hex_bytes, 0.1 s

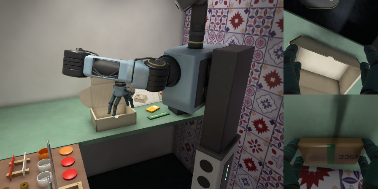R 360 586 1594, 21 97 15, -59 0 81, 108, tips 19 -61 131, 19 63 131, -19 61 131, -19 -61 131. L -101 472 971, 0 100 0, -67 0 -74, 112, tips 19 66 131, 19 -66 132, -19 -66 131, -19 67 131. Base. Camera 607, 1 37 93, 100 -1 0

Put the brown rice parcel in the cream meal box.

7F68027DC8008008002AF80080080080080080080080080080080080080080080080080080000F800800800800800800800800800800800800800800800
